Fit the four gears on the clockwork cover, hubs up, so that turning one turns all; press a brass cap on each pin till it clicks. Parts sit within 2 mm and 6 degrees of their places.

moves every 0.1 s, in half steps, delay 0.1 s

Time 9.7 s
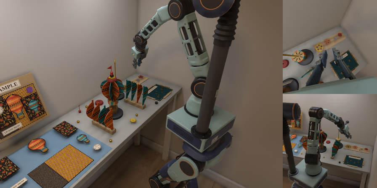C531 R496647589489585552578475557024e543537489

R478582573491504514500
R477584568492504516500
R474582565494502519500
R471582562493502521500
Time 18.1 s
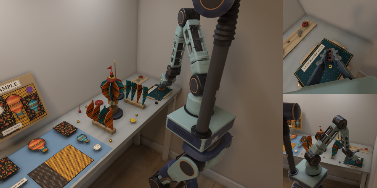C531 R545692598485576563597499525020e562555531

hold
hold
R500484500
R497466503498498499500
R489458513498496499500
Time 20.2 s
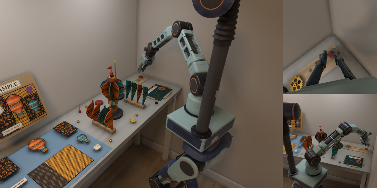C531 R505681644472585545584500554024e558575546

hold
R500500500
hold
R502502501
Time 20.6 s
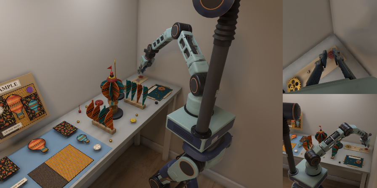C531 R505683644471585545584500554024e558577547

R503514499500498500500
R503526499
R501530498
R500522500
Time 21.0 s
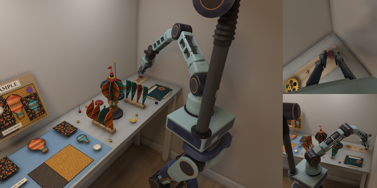C531 R505686644471585545584500555024e559578548

R500512500501500498500
hold
hold
R500500500500500500476
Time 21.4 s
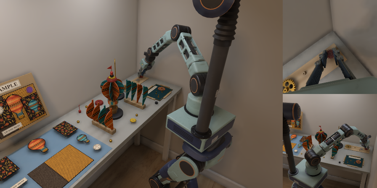C531 R505690644471585545584499555024e558580548

hold
hold
hold
hold
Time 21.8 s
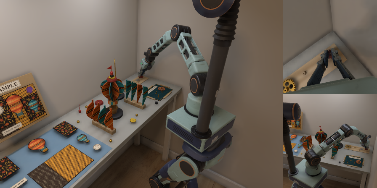C531 R505690644471585545584499555013e558580548

hold
R500488500
R501474498
R504462495
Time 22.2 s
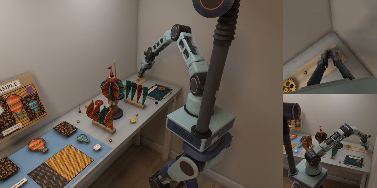C531 R505688644471585545584499555013e558580548

R508462488500502500500
R520470473500504500500
R532480456500506500500
R546494438500506500500
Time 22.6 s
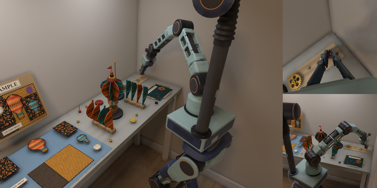C531 R508681639472584546585499553013e559572544

R558502422498506499500
R560504415498506499500
R564504412498508499500
R563502414498508499500
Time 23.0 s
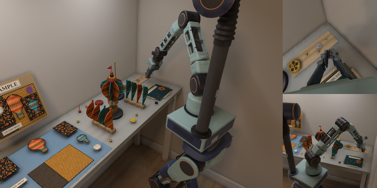C531 R521681622474584548587499549013e564559536

R564502412498508499500
R564500412498508499500
R561498413498506499500
R557500420498506499500
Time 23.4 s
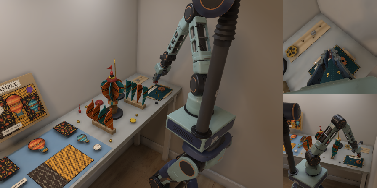C531 R535681602477584549590499543013e569549526

R549504430498506499500
R536516449498504499500
R523526468498504499500
R511528485
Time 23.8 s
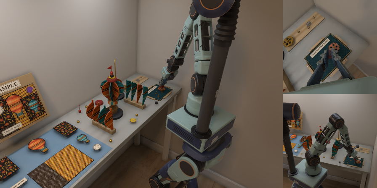C531 R544683589479584549592499540013e574544520

R502520494
R500510500
hold
hold
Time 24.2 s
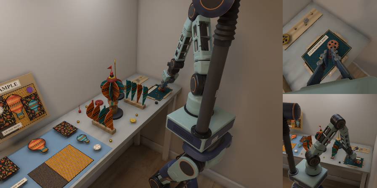C531 R545686587480585549592499539013e573546523

hold
R500502500
R500504500
R500506500
R500506500
R500506500
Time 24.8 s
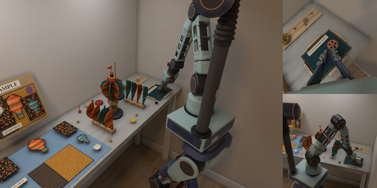C531 R545687587480585549592500539013e573547523

R500508500
R500510500
R500510500
R500510500
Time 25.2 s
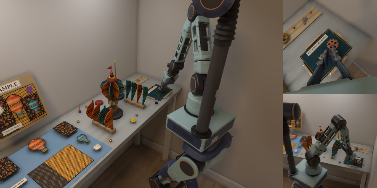C531 R545689587480585549592499539013e572548525

R500510500
R500510500
R500508500
R500508500
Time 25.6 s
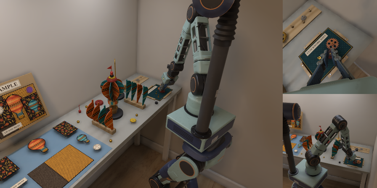C531 R545691587480585549592499539013e572549527

R500504500
hold
hold
R500500500500500500511
hold
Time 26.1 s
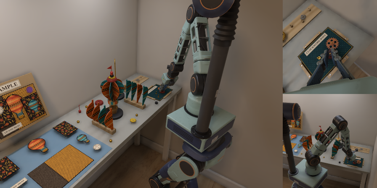C531 R545692587480585549592499539013e572550528

hold
hold
hold
hold
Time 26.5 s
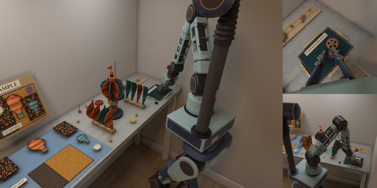C531 R545692587480585549592499539024e572550527

R498480499500498500500
R496462501500494500500
R480456504500486500500
R459462507499476497500
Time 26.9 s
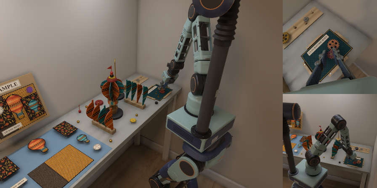C531 R544687587478585548591499542024e573547524

R430474512499470497500
R407486513499468497500
R396492515499466497500
R396496514498464499500
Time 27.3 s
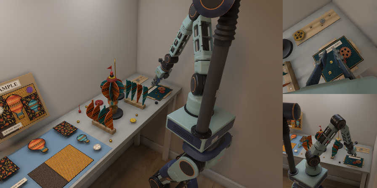C531 R527682590470586542579498561024e574546523

R400496515497462501500
R404496514499462502500
R402496516500462500500
R400494515500464500500
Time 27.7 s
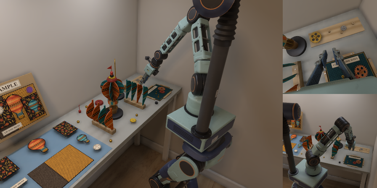C531 R506681594460587531558498581024e574553531

R396492514499464502500
R400490515499464502500
R418498512499468502500
R438510509499472502500
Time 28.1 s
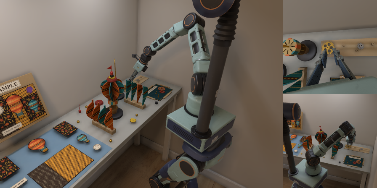C531 R484679597454587518534499594024e572564541

R465522505499480502500
R484526503499488502500
R496518501501494503500
hold
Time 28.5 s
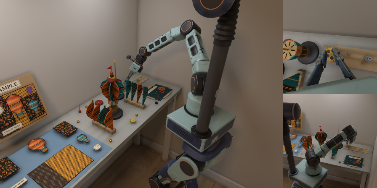C531 R477684598452587511521500598024e571575548

hold
R500500500500500500500
hold
R499502502
R499512502
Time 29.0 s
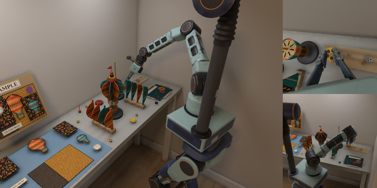C531 R477684598451587511521499598024e571576548

R500526500
R500528500
R500522500
R500512500
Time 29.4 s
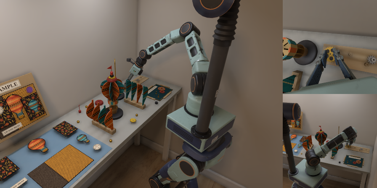C531 R477689598451587511521499598024e571578550

hold
hold
R500500500500500500476
hold
hold
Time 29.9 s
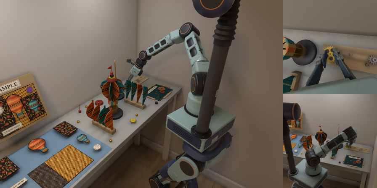C531 R477690598451587511521499598024e570579550

hold
hold
hold
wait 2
R500488500
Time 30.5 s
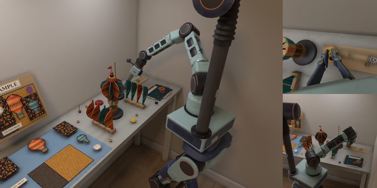C531 R477690598451587511521499598013e570579550

R502474501
R505464497500506500500
R510464495500512500500
R526470492500518500500
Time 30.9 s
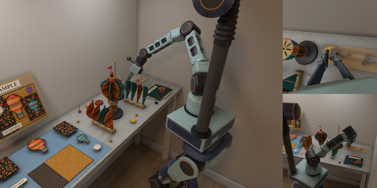C531 R477685598451587512523499597013e571576548

R546480488498524499500
R572490482498530499500
R586500476500534500500
R589504475500536500500
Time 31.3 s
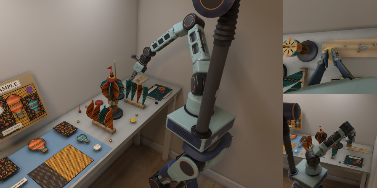C531 R487681595454587520540500592013e573564540

R587504474499536497500
R586502476499536497500
R586500476501536498500
R586498476501536498500
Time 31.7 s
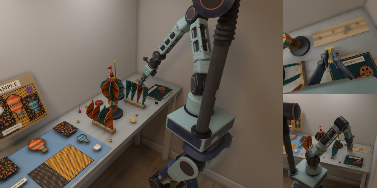C531 R507681590461586532563500577013e572551529

R586496476498536499500
R584500477498534499500
R577506479498532499500
R549518485501526498500
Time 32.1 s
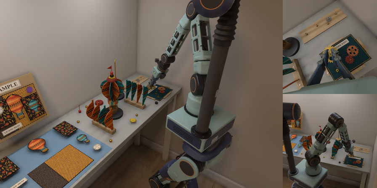C531 R526681584471586542582500557013e570544519

R528526492501520498500
R514526496499512497500
R505518497
R501510498500502500500
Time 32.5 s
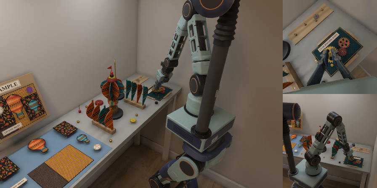C531 R533685582478586545590500544013e564544519

hold
hold
hold
R499502502
hold
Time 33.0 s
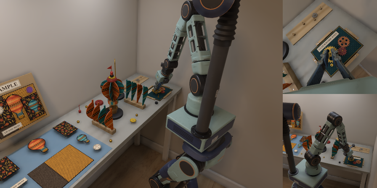C531 R533686582478586546590500543013e563545520

R500504500
R500506500
R500508500
R500510500
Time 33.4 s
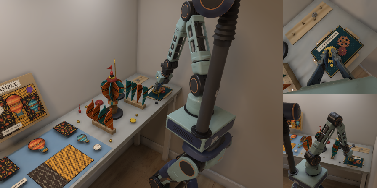C531 R533688582478586545590500543013e563546520

R500510500
R500510500
R500510500
R500510500
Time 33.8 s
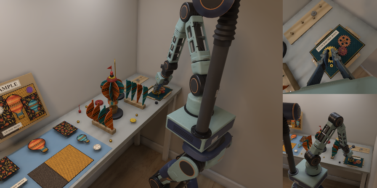C531 R533690582478586545590500543013e563547522

R500510500
R500510500
hold
R500502500
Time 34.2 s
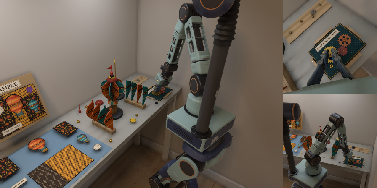C531 R533692582478586545590500543013e562549524

hold
hold
R500500500500500500511
hold
hold
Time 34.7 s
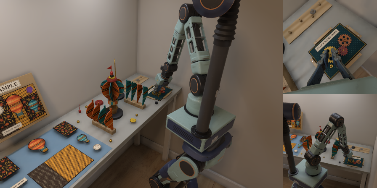C531 R533692582478586545590500543015e562549524

hold
hold
hold
R499480502
R496460505
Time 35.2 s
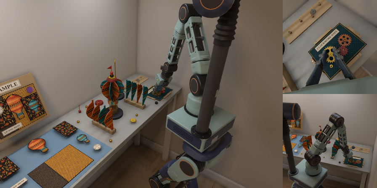C531 R533692582478586545590500543024e562549524

R488454517
R475462536
R457476559
R445486576
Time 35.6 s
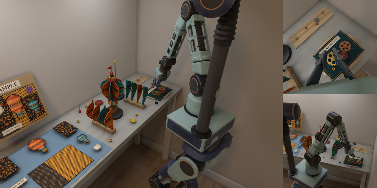C531 R530683588478586546590500543024e563544519

R440494585502498501500
R438496589
R436498590
R435496592
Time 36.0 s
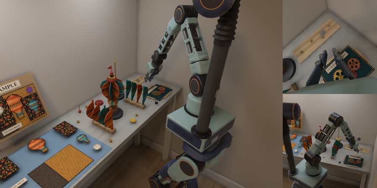C531 R516681606477586545590500544024e556551525

R436494590
R440494585
R451502570504500501500
R463512553
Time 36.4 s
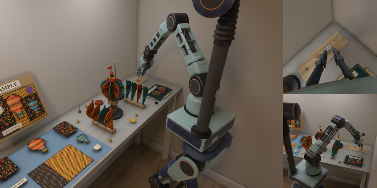C531 R503680625478586545590500544024e549561533

R479524531
R490532516
R498522506
hold
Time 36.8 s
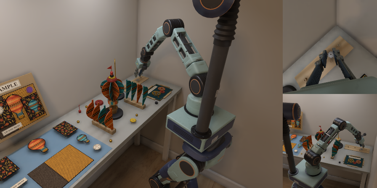C531 R499685632477586546590500544024e545570538

hold
hold
R498516499
R499528497
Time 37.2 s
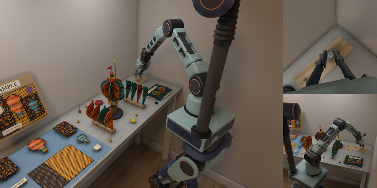C531 R499686632477585547590500544024e545570538

R501530498
R500522500
R500512500
hold
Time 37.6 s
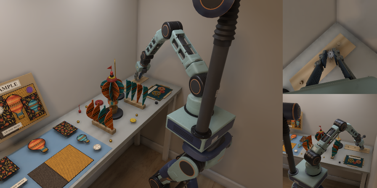C531 R499691631477585547590500544024e544573540

hold
R500500500500500500476
hold
hold
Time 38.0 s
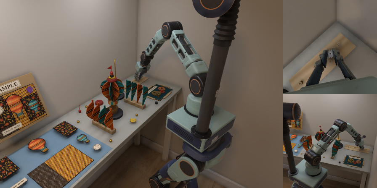C531 R499692631477585547590500544019e544574540

hold
hold
hold
R501480496500502500500
R506460489
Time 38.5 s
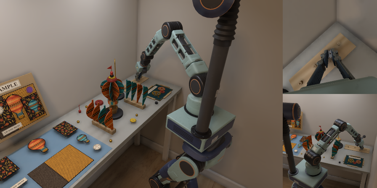C531 R499692631477585547590500544013e544574540

R518456470
R532464450498502499500
R545474429500504500500
R555482413
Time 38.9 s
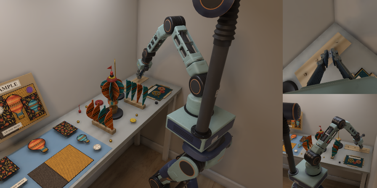C531 R503683625478585547590500543013e546564534

R559490406498504499500
R561494407494504498500
R558496408494504498500
R561498407492504497500
